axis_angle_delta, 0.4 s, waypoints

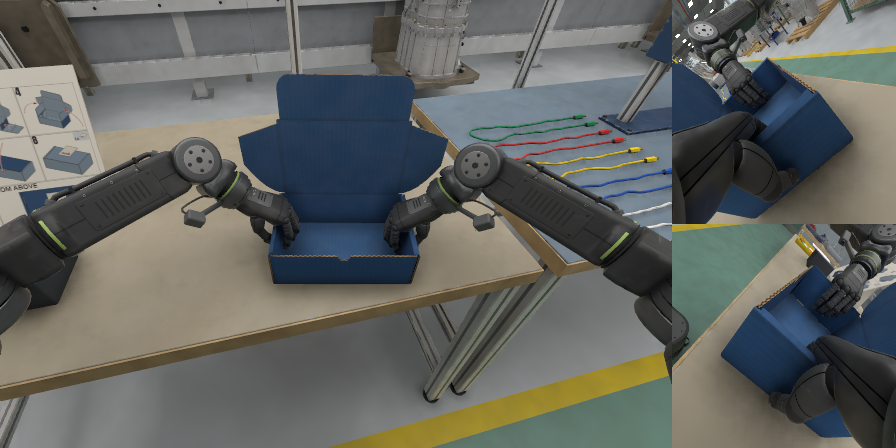R 530 -128 16, 0 0 -100, -1 100 0, 5, tips 13 30 103, 18 47 105, 4 48 105, -10 49 101, -23 47 92. L 528 105 34, 0 -9 -100, 0 100 -9, 7, tips 13 -30 102, 18 -49 105, 3 -49 105, -11 -50 101, -23 -49 92. Base. Head 0 45. Camera 135 0 474, 71 0 -71, 0 -100 0

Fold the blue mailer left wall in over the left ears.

right position: 0.1 -0.1 -0.1; rotation: -0.70 0.28 -0.66 0.8; gripper: 0.0; thumb: 0.1 1.3 -0.5; index: -0.1 -1.0 -0.4; middle: 0.0 -0.4 -0.2; ring: 0.0 -0.1 0.0; little: 0.0 -0.2 -0.1
left position: 0.0 0.1 -1.1; rotation: -1.00 0.02 0.00 7.0; gripper: 0.0; thumb: 0.2 -0.6 -0.2; index: -0.1 1.0 -0.4; middle: 0.1 0.6 -0.3; ring: 0.0 0.0 0.1; little: 0.1 0.3 -0.1
base: 0.0 0.0 0.0
